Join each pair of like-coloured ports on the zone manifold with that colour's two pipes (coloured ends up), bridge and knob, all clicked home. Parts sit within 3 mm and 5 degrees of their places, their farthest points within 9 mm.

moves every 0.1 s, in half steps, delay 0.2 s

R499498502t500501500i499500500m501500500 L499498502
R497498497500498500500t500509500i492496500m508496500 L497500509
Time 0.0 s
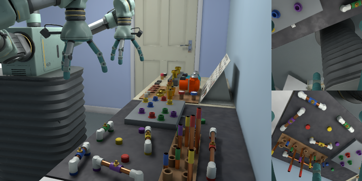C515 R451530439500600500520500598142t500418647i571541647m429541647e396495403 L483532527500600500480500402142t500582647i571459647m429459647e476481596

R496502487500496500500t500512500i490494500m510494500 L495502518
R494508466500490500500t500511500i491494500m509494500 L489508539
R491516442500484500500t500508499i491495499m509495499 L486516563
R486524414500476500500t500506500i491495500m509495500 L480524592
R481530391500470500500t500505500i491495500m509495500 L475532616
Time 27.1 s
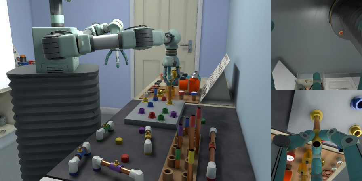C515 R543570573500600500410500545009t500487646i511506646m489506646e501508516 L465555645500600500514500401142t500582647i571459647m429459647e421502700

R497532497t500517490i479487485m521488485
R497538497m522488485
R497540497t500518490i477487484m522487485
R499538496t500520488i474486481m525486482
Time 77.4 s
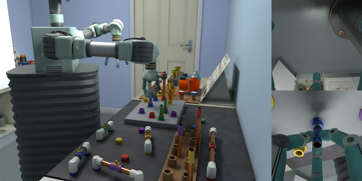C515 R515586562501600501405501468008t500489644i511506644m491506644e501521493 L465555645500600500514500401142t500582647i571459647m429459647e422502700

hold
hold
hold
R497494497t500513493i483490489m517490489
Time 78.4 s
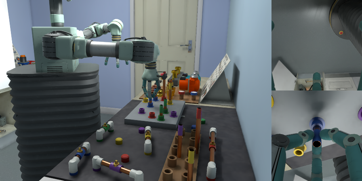C515 R515586562501600501405501468013t500486646i513507646m488507646e501520493 L465555645500600500514500401142t500582647i571459647m429459647e421501700

R498428499t500499500
R498430499t500498501i501502501m497502501
R498444499t500497501i502502501m497502501
R498466499t500497501m497502501
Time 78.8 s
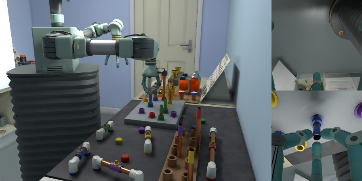C515 R515579562501600501405501468018t500483645i515508645m486508645e501516493 L465555645500600500514500401142t500582647i571459647m429459647e421501700

Rt500498501i502501501m498501501
Rm498501501
Rt500499501i501501501
hold
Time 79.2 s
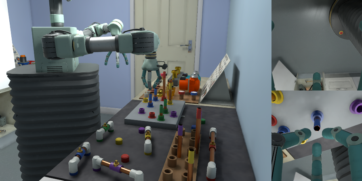C515 R515573562501600501405501468023t500480646i517510646m483510646e501511493 L465555645500600500514500401142t500582647i571459647m429459647e421502700

hold
B500502496
B499507486
B499515471
B499524455
B499531441
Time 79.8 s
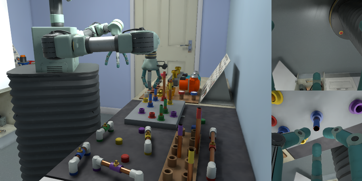C515 R515573561501600501405501469026t500479647i518510647m482511646e500511492 L466555645500600500513500401142t500582647i571459647m429459647e423502701

B498536430
B498539423
R498496499 B499541421
B499540422
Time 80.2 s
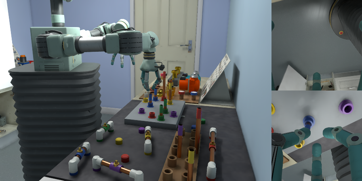C515 R512573554501600501401501484026t500479647i518510647m482511646e487511488 L476555644500600500498500400142t500582647i571459647m429459647e442502705

B499538427
B498533435
B499528446
B499520460
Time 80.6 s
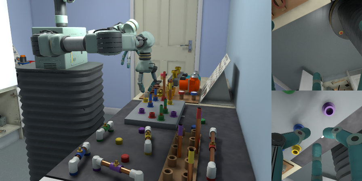C515 R507572545501600500400501505026t500479647i518510647m482511646e468511485 L490555641500600500477500403142t500582647i571459647m429459647e470502707

B499512477
hold
hold
hold
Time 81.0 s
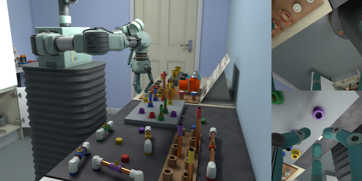C515 R503572540501600500402501517026t500479647i518510647m482511646e456511485 L498555637500600500465500406142t500582647i571459647m429459647e486501705

hold
hold
R493488492
R484480476t500496500i504502500m496502500
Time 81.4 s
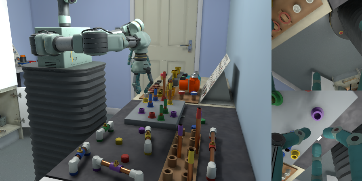C515 R502572539501600501401501517026t500479647i518510647m482511646e456511485 L497555637500600500465500406142t500582647i571459647m429459647e485501706

R469472445t500491500i508505500m492505500
R453470416
R441476390m495503500
R434482378
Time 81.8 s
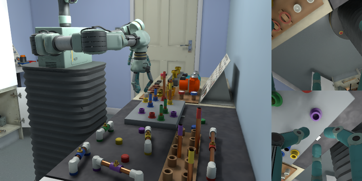C515 R501570537501600500401501517032t500475647i521512647m479512646e454510483 L498555637500600500465500406142t500582647i571459647m429459647e485502706

R430492373
R429496371
R429500371
R429502371499498502500
